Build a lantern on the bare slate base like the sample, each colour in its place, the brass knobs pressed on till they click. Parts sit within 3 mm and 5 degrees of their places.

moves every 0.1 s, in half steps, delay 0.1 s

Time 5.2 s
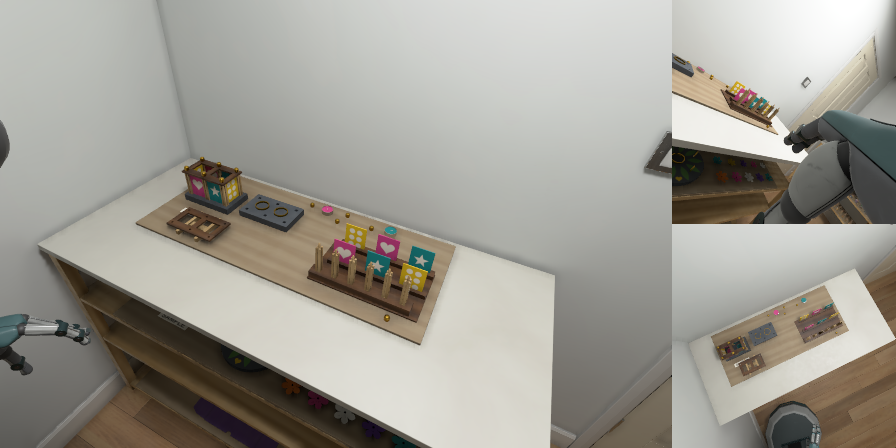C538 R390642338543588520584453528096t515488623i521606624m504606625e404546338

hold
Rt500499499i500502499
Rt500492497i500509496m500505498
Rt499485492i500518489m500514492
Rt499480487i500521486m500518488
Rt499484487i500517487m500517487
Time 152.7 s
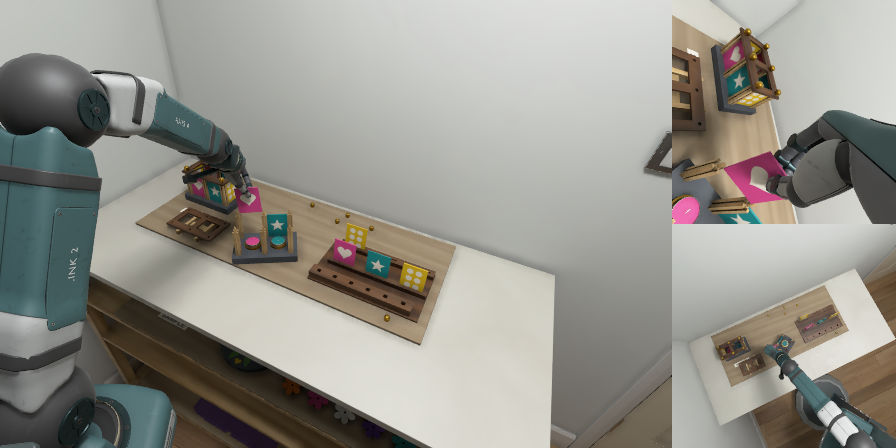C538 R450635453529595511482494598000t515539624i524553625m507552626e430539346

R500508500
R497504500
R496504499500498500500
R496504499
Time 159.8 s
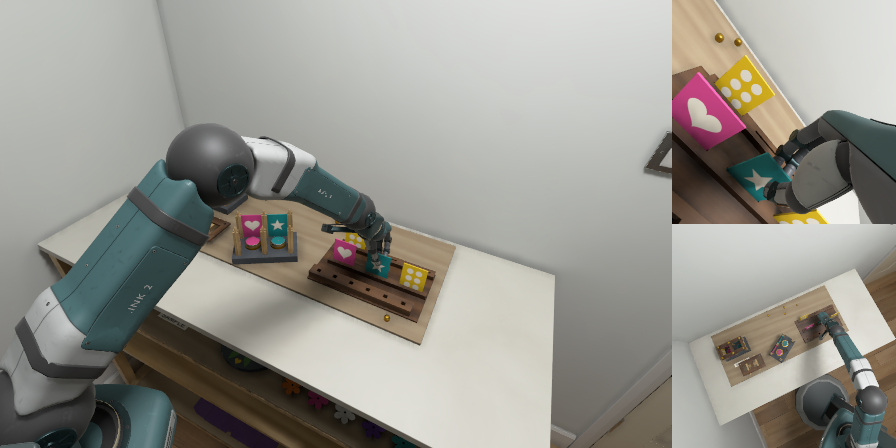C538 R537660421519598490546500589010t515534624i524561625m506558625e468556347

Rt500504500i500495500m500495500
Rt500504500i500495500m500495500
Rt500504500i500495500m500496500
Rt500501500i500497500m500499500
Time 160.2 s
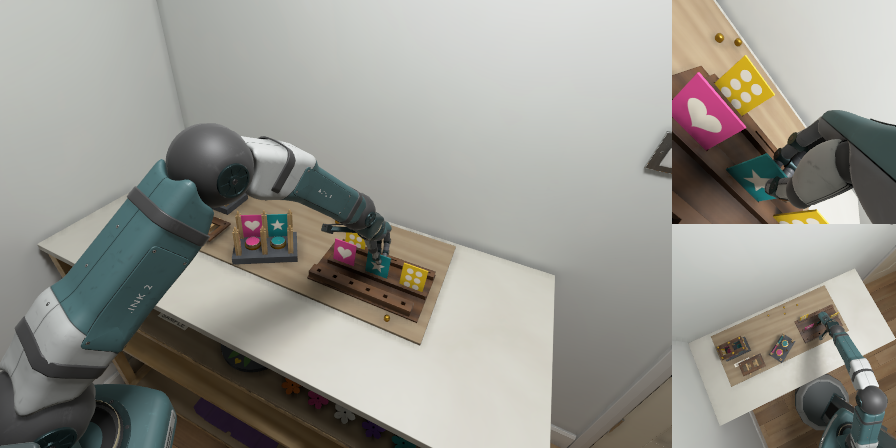C538 R537660421519598490546500589002t515538625i524555626m506554626e468556347

Rt501505498i499499499m500498498
Rt501509496i499498498m500496497
Rt501511496i499497498m499495497
Rt501509497m499495498
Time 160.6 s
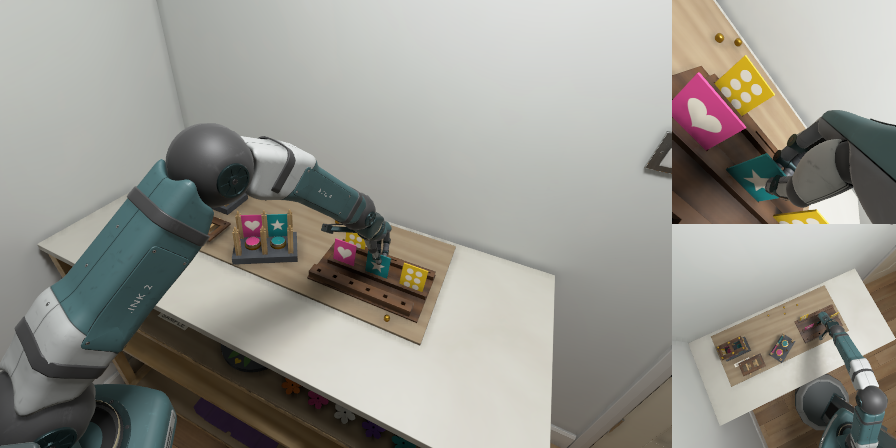C538 R537660421519598490546500589000t515539624i523553625m507553625e468556347

hold
hold
R500480500
R500460500
R497442500
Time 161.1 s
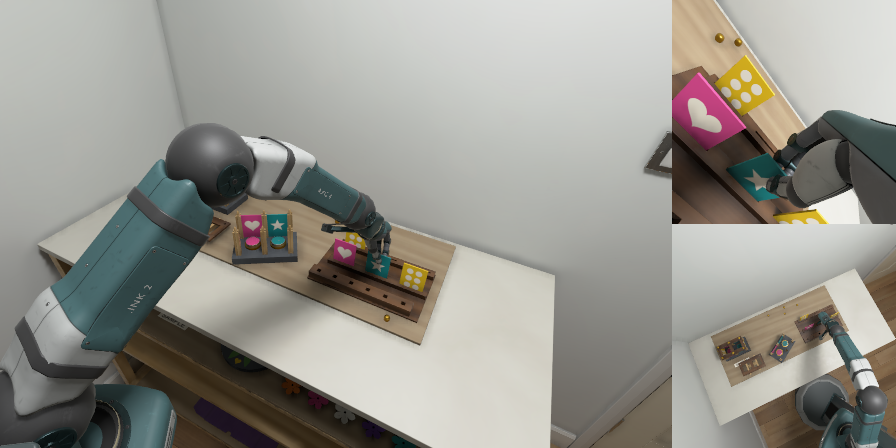C538 R537657421519598490546500589000t515540624i523553625m506553625e467554346

R490432503500498500500
R475420506501496498500
R457412509501492498500
R435418515500488497500
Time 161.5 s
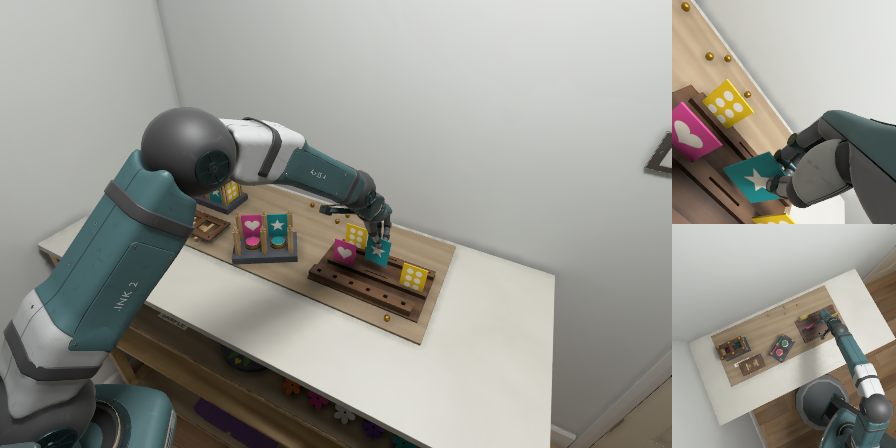C538 R535645422520598491545499589000t515540624i524553625m506553625e463549343

R418432519501484496500
R406450522501482496500
R399464525502480497500
R394478528502480497500
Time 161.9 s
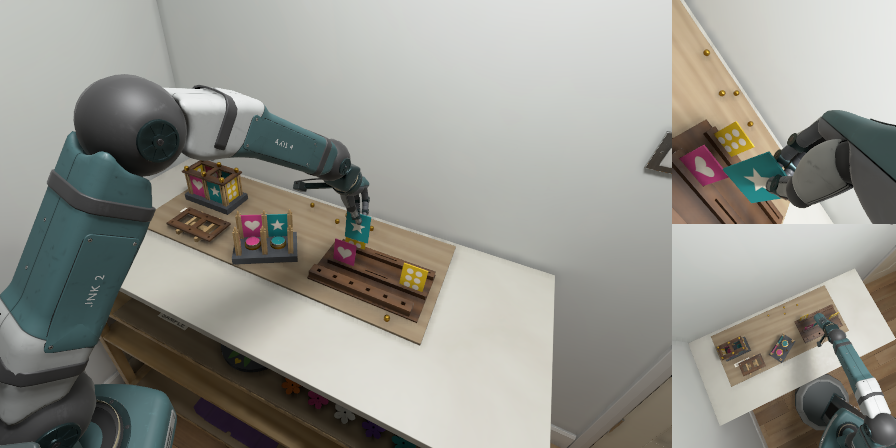C538 R517629426524597494533497594000t515540624i524553625m506553625e449538337

R391488528502478497500
R389492527504476495500
R389494527504476495500
R389494527502476497500
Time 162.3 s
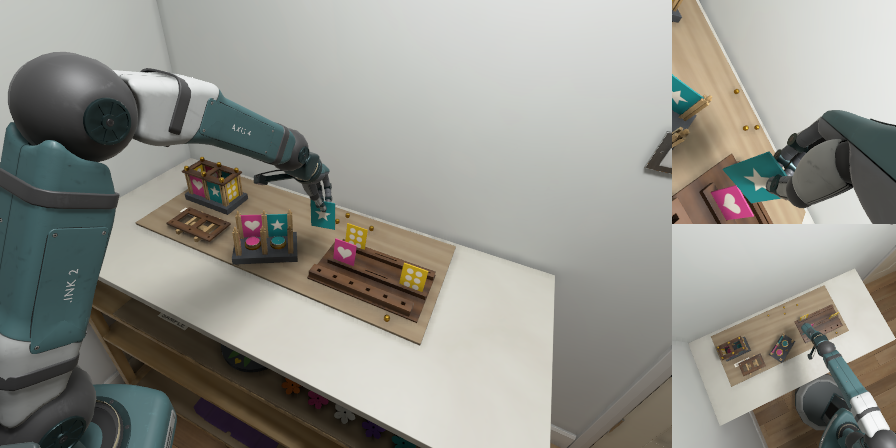C538 R495627431528596501518494598000t515540624i524553625m506553625e440534334

R391496528502476497500
R402504524502478497500
R418512519504482498500
R447524512503490500500
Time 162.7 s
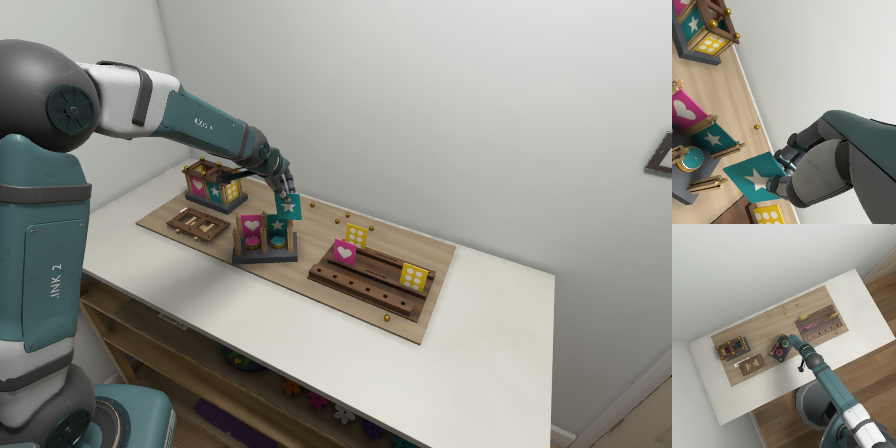C538 R476626436530595507503492600000t515540624i524553625m506553625e435533333

R474530507
R492522504t500509497m500495497
hold
hold
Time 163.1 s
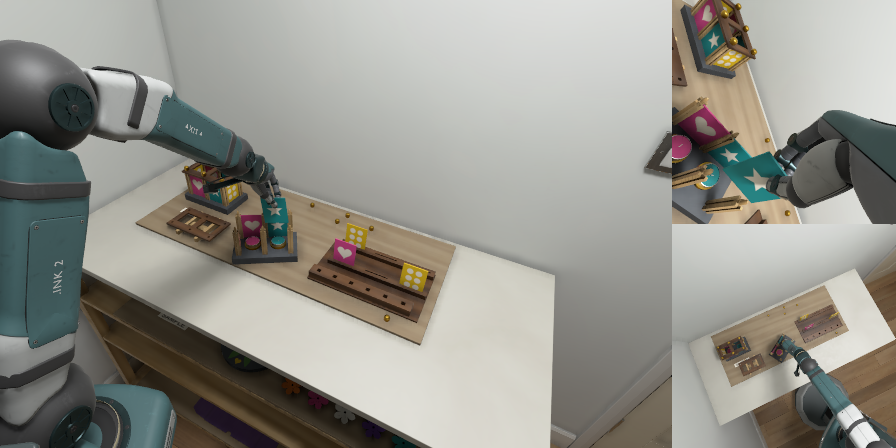C538 R470631438530595509499491600000t515540624i524553625m506552625e434533335

hold
R507486501
R521472499500504500500
R554472497499510502500
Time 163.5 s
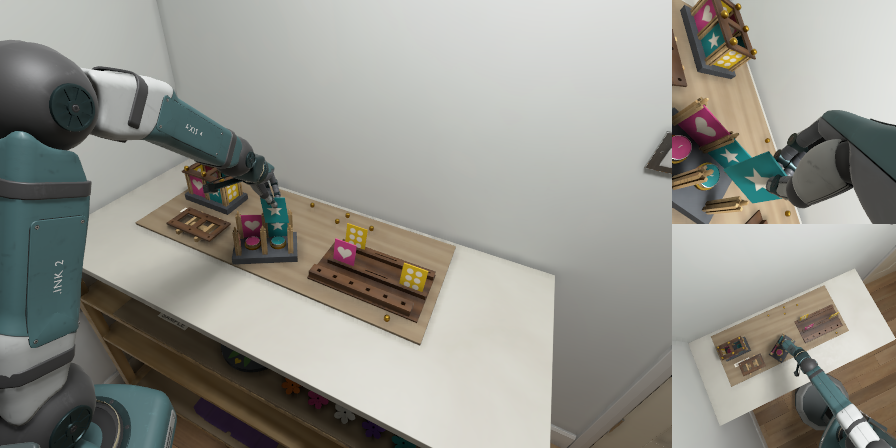C538 R470629438530595509499491600000t515540624i524553625m506552625e434533334

R585482496497514500500
R607492498497518500500
R615496497497520500500
R617498494497520500500
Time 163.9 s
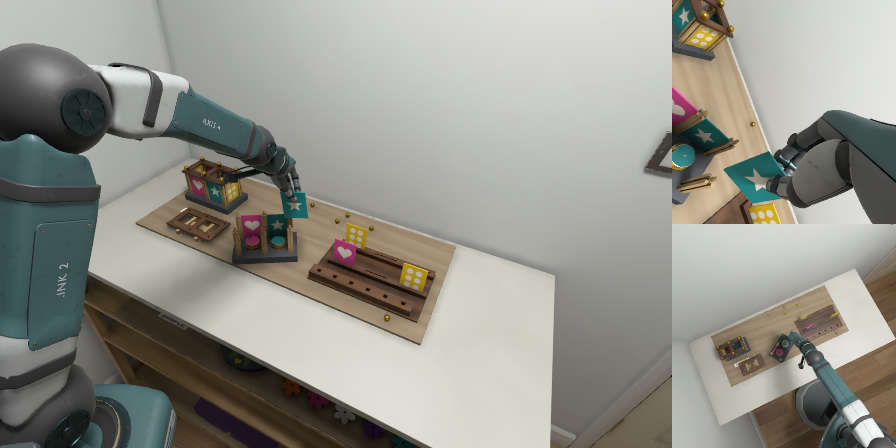C538 R488626437530595504510492599000t515540624i524553625m506552625e440535336

R619498495498518499500
R619498495500518500500
R617498494499518502500
R617498494497516500500
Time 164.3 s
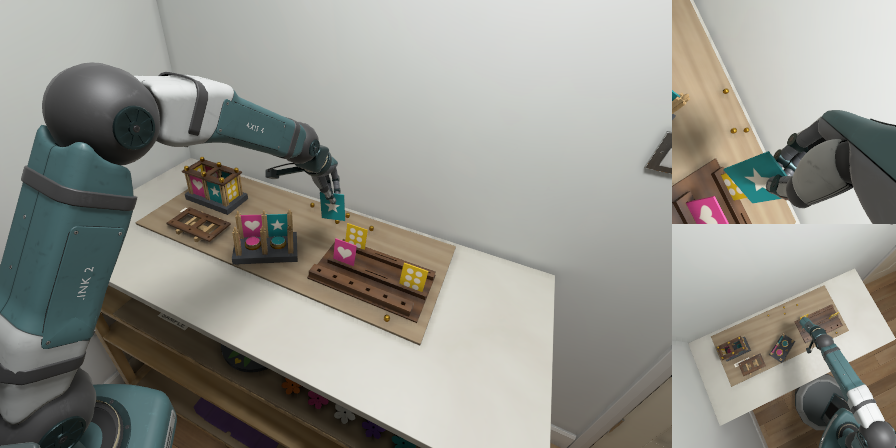C538 R512626436530596499523494597000t515540624i524553625m506552625e450541341

R615498494498514499500
R596500495500512500500
R572500496500510500500
R541498497
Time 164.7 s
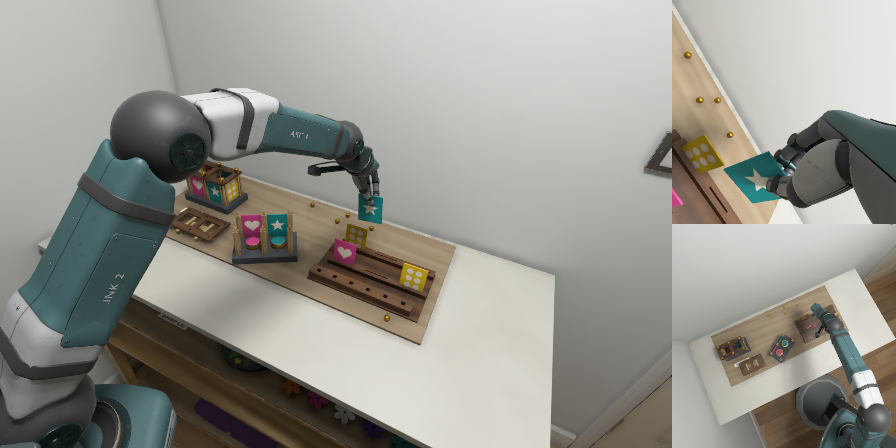C538 R531625435529596495532496595000t515540624i524553625m506552625e458547344

hold
R502498497
hold
B500500501
